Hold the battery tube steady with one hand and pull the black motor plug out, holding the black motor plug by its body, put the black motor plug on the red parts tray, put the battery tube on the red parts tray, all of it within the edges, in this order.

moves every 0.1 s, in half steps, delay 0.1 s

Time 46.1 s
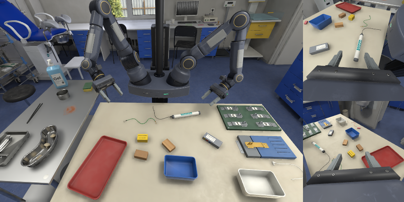C541 R446619396561556444435495424071e428527476 L581655424425559470467506594064e618547469

R484508502515502517500 L474540506512522481500
R487506501510502513500 L481530505511518485500
R490504502507500509500 L490522504507512488500
R495500502 L494512504
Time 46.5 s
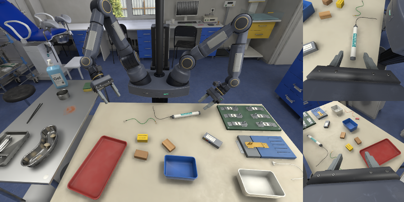C541 R443621395554567448434495425071e429526478 L576663424429569487482501598064e618549462

R497498503 L497502503501502498497
L499498502500500500497
R499500502
hold
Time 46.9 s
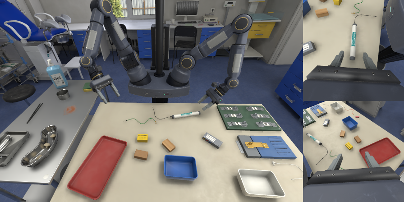C541 R442621396553568450435495424071e429526478 L575664425430571488484500599061e618550460

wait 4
R500498504 L498498504
hold
hold
hold
